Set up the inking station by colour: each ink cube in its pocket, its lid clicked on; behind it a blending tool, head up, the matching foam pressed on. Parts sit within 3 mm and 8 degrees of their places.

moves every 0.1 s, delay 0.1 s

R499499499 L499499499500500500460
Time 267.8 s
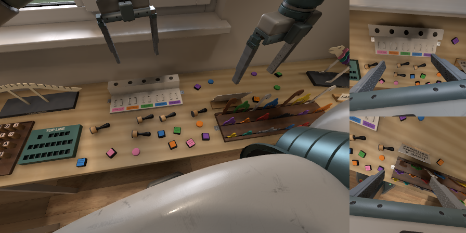C559 R563579337500600500593500536128e642535317 L465578361500600500593500536128e398528311

L500493498500500500460e502493499
L501484497500500500460e503481496
L508476489500500500462e506473495
L517472477e506473494
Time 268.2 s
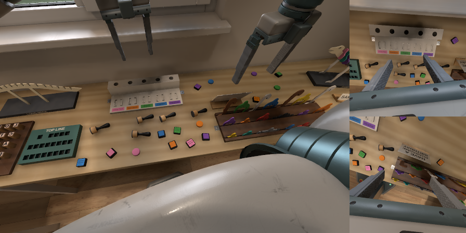C559 R563579337500600500593500536128e642534317 L465575360500600500593500536070e399526311

L526477459500499500500
R500499498 L532487443
L533505435500499500500
L531524435500499500500
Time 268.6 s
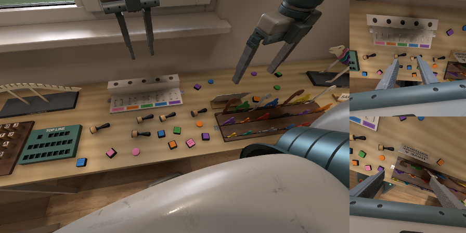C559 R563579337500600500593500536128e642534317 L474569347500600500593500537050e400518309

L528541439500498499500
L524553445e504522509
L521561451e507526511
L519565455499499499500
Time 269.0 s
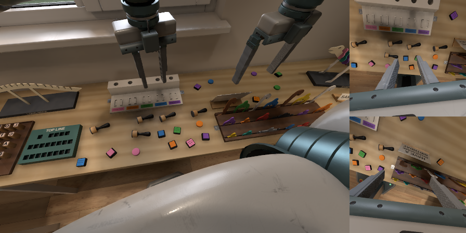C559 R563579337500600500593500536128e642535318 L484582328500600501592500539050e401520310

L518567458
L517568459499499500500
L517569460499499500500
L517568461500498500500
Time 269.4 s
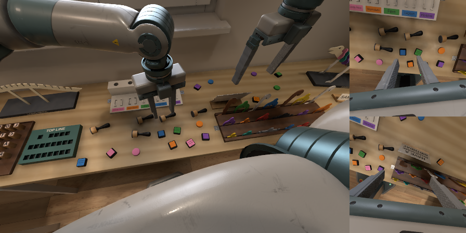C559 R563579337500600500593500536128e642535318 L490605314500600500592500540050e405531315

L515563464
L513555468500499499500
L510542475
L507529482
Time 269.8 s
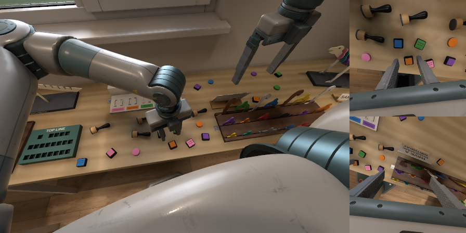C559 R563579337500600500593500536128e642535318 L495626303500600500591500541050e412546319

L504517489
hold
L500502497
hold
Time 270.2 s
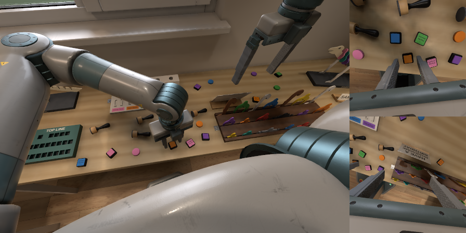C559 R563579337500600500593500536128e642535318 L497632299500600500591500541050e415552320

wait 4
L499499499
hold
hold
hold
L500505498
L500511499
L500515499
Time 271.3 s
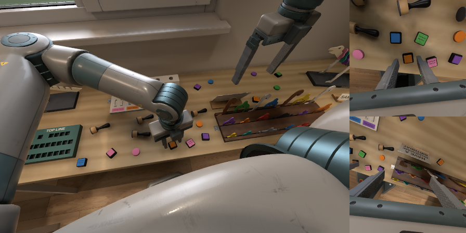C559 R563579337500600500593500536128e642535318 L497632299500600500591500541050e415553320

L500514499e503508500
L500510499
L500507498
hold
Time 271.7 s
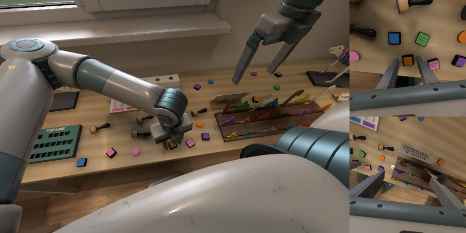C559 R563579337500600500593500536128e642535318 L497637299500600500591500541050e416555320

hold
hold
hold
L499499499500501500478
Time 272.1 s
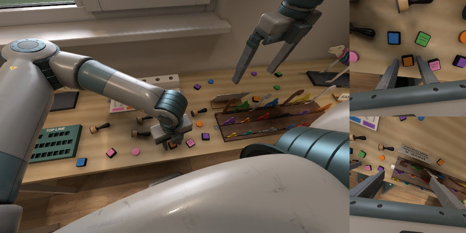C559 R563579337500600500593500536128e642534318 L497638299500600500591500541050e416556320

hold
hold
hold
L499495500501500500495
L498486501
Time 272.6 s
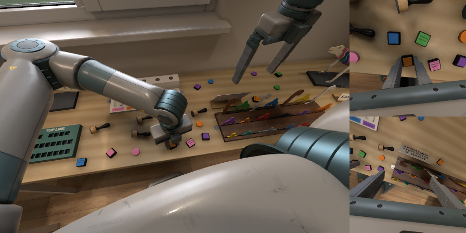C559 R563579337500600500593500536128e642534318 L497638299500600500592500540032e416556320

L491478509500501500500
L479473522500503500500
L465475538500505500500
L455480549500507500500
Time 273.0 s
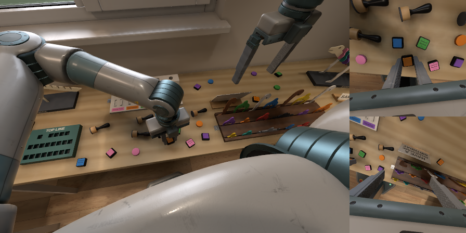C559 R563579337500600500593500536128e642534318 L493631304500600500592500539032e412551319

L448485556500508500500
L446490559500508500500
L445493561501508500500e457493478
L445496561501508501500e463496480
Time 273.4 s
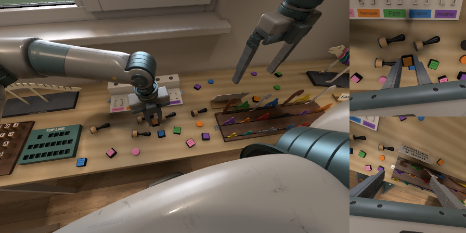C559 R563579337500600500593500536128e642534318 L476626322501600499595500530032e395547312

L444498561501508501500e471498483
L444501560501508501500e477502486
L448505556501508500500e481505488
L455509549501507500500
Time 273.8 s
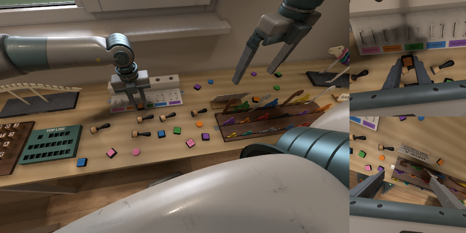C559 R563579337500600500593500536128e642535317 L457627343500600499598500521032e383546306

L465512537502505501500
L477513524
L488511513
hold
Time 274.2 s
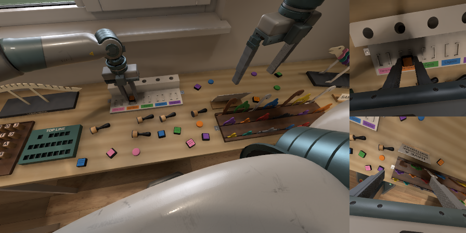C559 R564579337500600500593500536128e642535317 L446630355500600500599500516032e380548303

L499502501500501500500
hold
hold
hold
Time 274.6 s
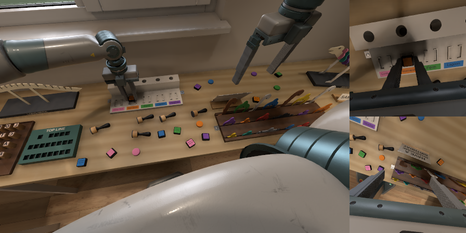C559 R563579337500600500593500536128e642535317 L446632356500600500599500515032e380550303

L499502498500499500500
L499504498
L499506498
L500505498
L500505499
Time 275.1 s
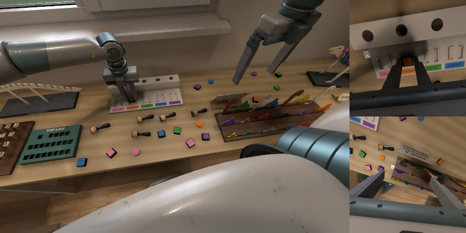C559 R563579337500600500593500536128e642535317 L445633356500600500599500516032e380550303

L500504499
L500503499
L499502499
hold
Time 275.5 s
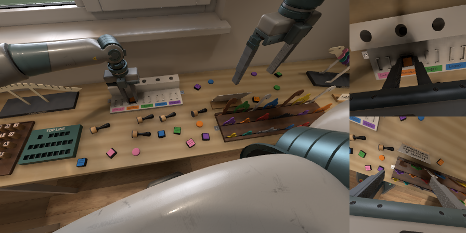C559 R563579337500600500593500536128e642535317 L446635356500600500599500516032e380551304

hold
hold
R498490501500500500460 L500500498500499500518
R497483507500501500460 L500498498
R492478522500503500460 L499490498
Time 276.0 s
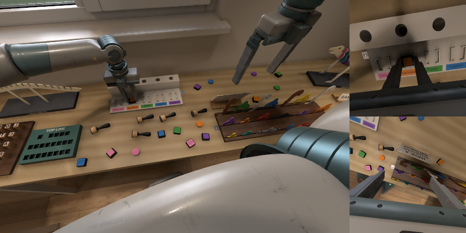C559 R563579337500600500593500536120e642535317 L445635356500600500599500516040e380552304

R490480537500506500461 L497480497501497499500
R503484550500509500500 L490465491501490499500
R522489556501511500500 L482454483500483499500
R543493554501511499500 L473444475500476500500
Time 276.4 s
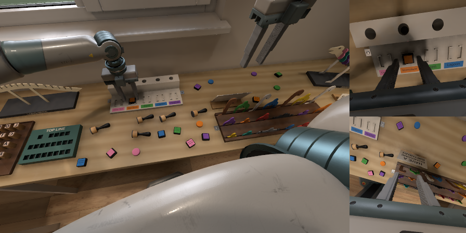C559 R561572348500600499595501531051e638530322 L445630355500600501598499520050e378549302

R557497548501511499500e513514486 L468439469499471500500e470461470
R564504540501512499500e516518482 L463438465499469500500
R566513534501512499500e518519478 L459440462499468500500
R562529525502512499500 L455445459499468500500
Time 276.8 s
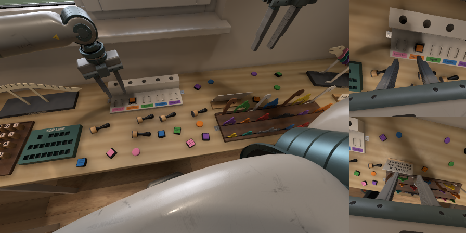C559 R577571365500600499598501518051e641534319 L435611346500600501587499549050e368536292

R555545515501511499500 L452452456499467500500
R543559503501511499500 L447463451499467500500
R531568493501511499500 L443474448499468500500
R520572486501512499500 L440486446499468499500e461498430
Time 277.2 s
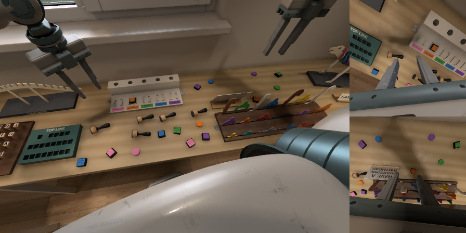C559 R596584373499600499600501505051e647543311 L420594332500600501563499577050e356527275

R513573482501512499500 L439495445499468499500
R509573480501512500500 L439501444499468500500
R507573479501511500500 L440505444499468500500
R506565481501510500500 L440507445499468500500
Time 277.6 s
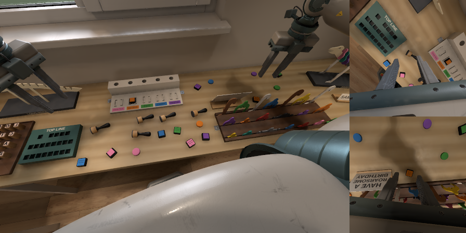C559 R602609368500600500600500491051e653552301 L400591315501600501531499595050e343528250

R505555484501508500500e505512484 L441509446499468500500e482520422
R504539488 L447509451499472500500e488518429
R503526492500503500500 L455509458499476501500
R502513495 L468506470500485501500
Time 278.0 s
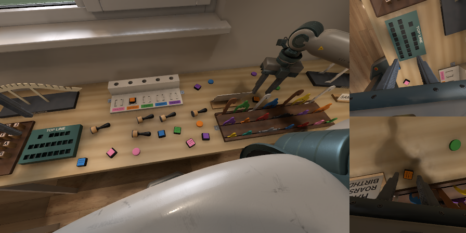C559 R604629363500600500598500481051e655557295 L381594297501600501495499600050e336535224

L478505480500492501500
L488502489
L495501494499499500500
hold
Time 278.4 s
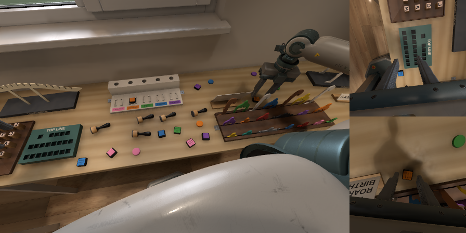C559 R605632362500600500598500480051e655557294 L372596289500600501481499598050e336539212

hold
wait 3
R500498499
hold
hold
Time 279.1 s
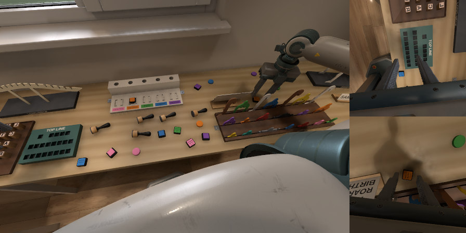C559 R605632362500600500598500480051e655557294 L371596288501600500481500598050e336539212

hold
R499506499
R499513499501500501500
R499517499
R500515499
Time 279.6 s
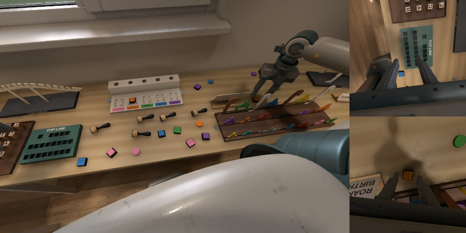C559 R604634362500600500598500480051e655557294 L371596288501600500481500598050e336539212

R500510499
R500506499
hold
R500501499
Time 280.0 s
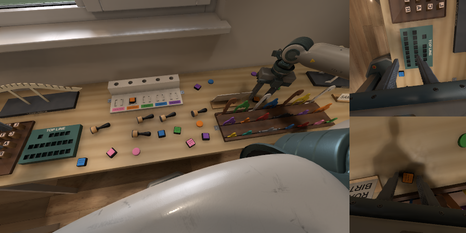C559 R604638362500600501598501480051e655557294 L371596288501600500481500598050e336539212

hold
hold
R500499499500500500473
hold
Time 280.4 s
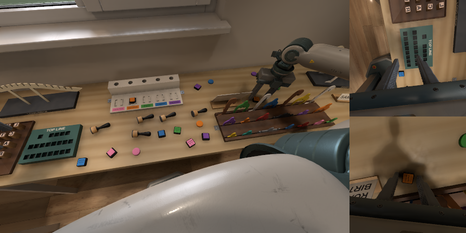C559 R604639362500600501598501480045e655557294 L371596288501600500481500598050e336539212

hold
hold
R500494499
R500485499500500499490
R500469499500502499500
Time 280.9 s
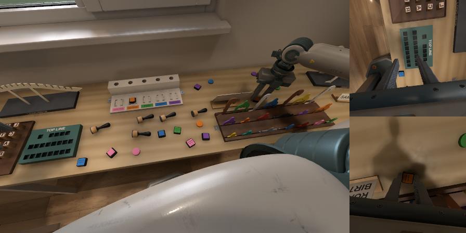C559 R604638362500600501598500480031e655557294 L371596288501600500481500598050e336539212

R500453500500506499500
R498438500500510500500
R495427499500512500500
R483427498499513500500
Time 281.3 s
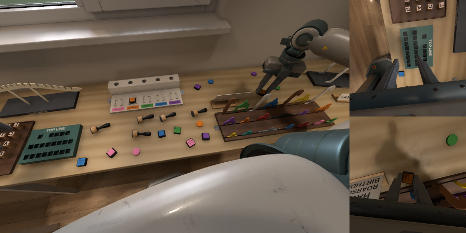C559 R604622362500600501596500473031e656557294 L371596288501600500481500598050e336539212

R464435498499514500500
R443450498499514500500
R428467498500514500500
R420481497500514500500e470467556
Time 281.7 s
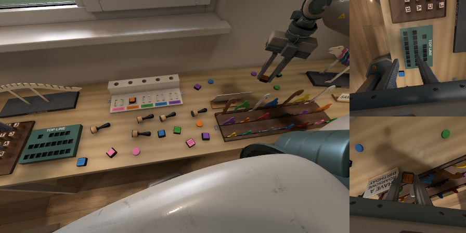C559 R592602362501600501591500458031e653552302 L371596288500600500481500598050e336539212

R418492496500514501500e464464557
R417496496500515501500 L500499499
R416499496500515501500
R415500496500514501500
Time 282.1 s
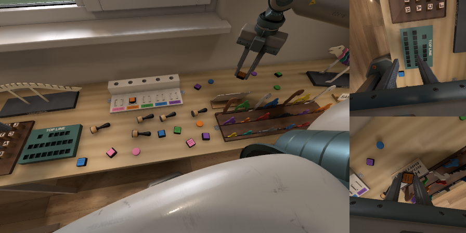C559 R565598360502600501582499443031e642540320 L371595288500600500481500598050e336539212

R415500496500514502500
R415500496500514502500e433471554
R416500497500514502500e428471549
R415500497500514501500
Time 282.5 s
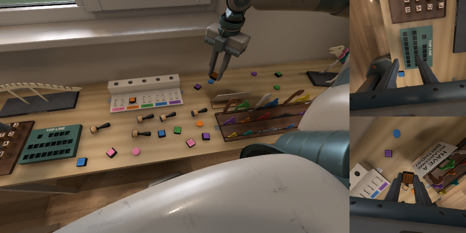C559 R537598359501600500572499431031e622529340 L372596288500600500481500598050e336539212

R415500497500514501500
R415500497500514501500
R416500497501514502500e417486529
R416500497501514502500e417488523
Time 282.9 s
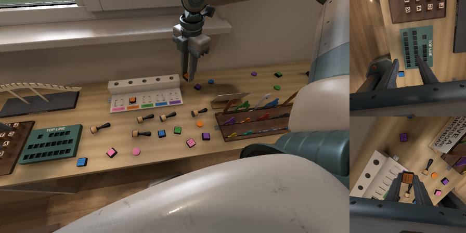C559 R509598358502600500560499420031e595521354 L372596288501600500481500598050e336539211

R416500497501515502500e416490517
R416501498500515502500e415494512
R416502498500514501500
R418508498500514501500
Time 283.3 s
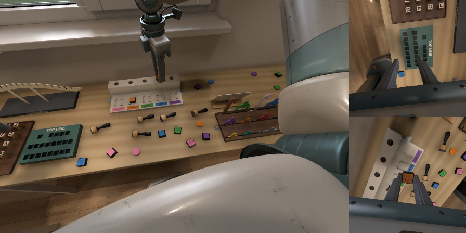C559 R481599357501600500545499411031e567517360 L372596288501600500481500598050e336539211

R420518498501514501500
R429533498501514502500
R441549499501514502500e437529499
R459559500501513502500
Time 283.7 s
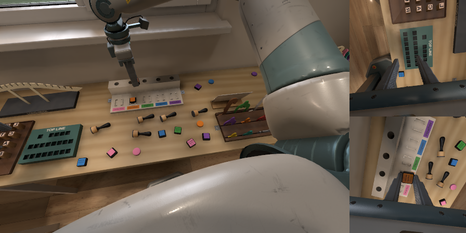C559 R455606356502600499530499405031e540520361 L372596288501600500481500598050e337539212

R476560501501512501500
R490551501501509501500
R498538501
R501523500
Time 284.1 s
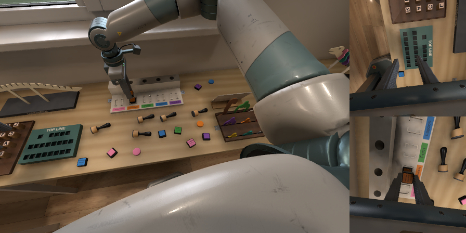C559 R446625356501600500518499402031e527531361 L372596288501600500481500598050e337539211

hold
hold
hold
R501499500
hold
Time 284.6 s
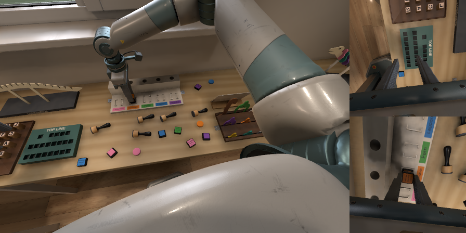C559 R446629356501600500517500401031e526534362 L372596288501600500481500598050e337539211

hold
hold
R502499500
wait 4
R501502501
R501506501
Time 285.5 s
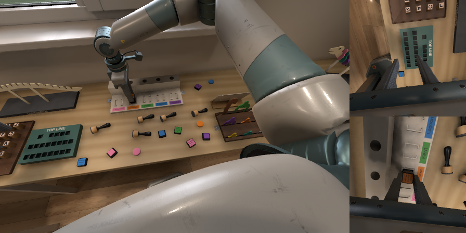C559 R446629356501600500517500401031e527534362 L372596288501600500481500598050e337539211

R502508501
R502509500
R501507500
R501507499
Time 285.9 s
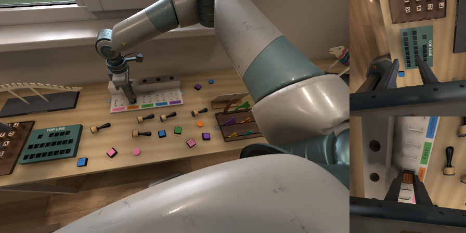C559 R446631356501600500517500401031e526536362 L372596288501600500481500598050e337539211

R501508499
R501511499
R501513499
R502516499
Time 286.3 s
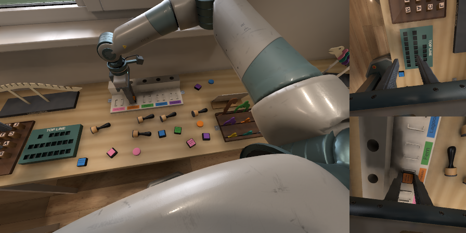C559 R446633357500600500517500401031e526537362 L372596288501600500481500598050e336539212

R502513500
R502508500
R502504500
R502501499
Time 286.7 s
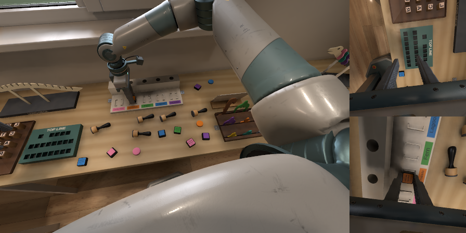C558 R446634357500600500517500401031e525538363 L372596289501600500481500598050e336539212

R502500499
hold
hold
R501500499500501500519
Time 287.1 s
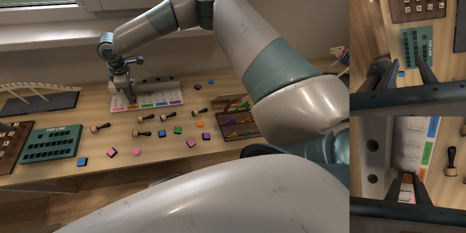C559 R446633356501600500517500401031e526537362 L372596288501600500481500598050e336539212

hold
hold
hold
R502497500
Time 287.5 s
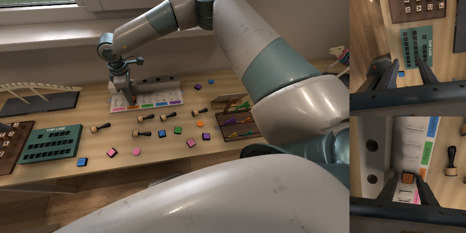C559 R446634356501600500516500401050e526538362 L372596288501600500481500598050e337539211

R502490499
R505481496
R514475484501499501500e512481500
R525474471500498501500e519474500
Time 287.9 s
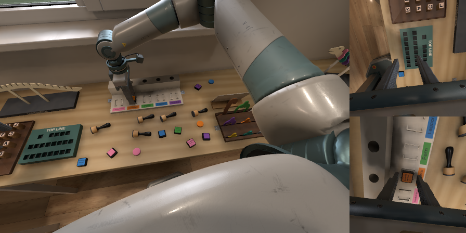C559 R447630356501600500516500401050e527536362 L372596288501600500481500598050e337539211

R537479456500497500500e526475501
R546485447500497500500e528479501
R551492442500496500500e527485501
R552498441e525489501
